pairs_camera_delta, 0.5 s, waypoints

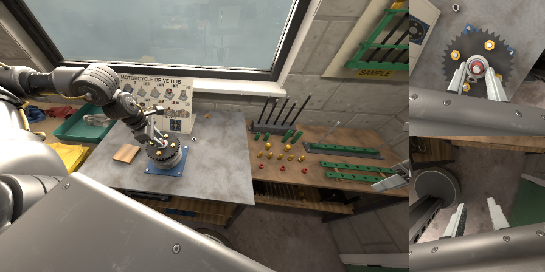R 478 130 355, 0 66 75, 98 -14 12, 39. L -190 17 579, 29 51 81, 16 81 -57, 33. Base. Head 22 49. Camera 604, 0 -66 -75

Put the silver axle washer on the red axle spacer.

R: position x=+0 y=+0 z=+0 | L: position x=-6 y=-16 z=-17 rotation rx=+0.4 ry=+1.3 rz=+1.5 | base forward=+0 left=+0 turn_left=+0.0
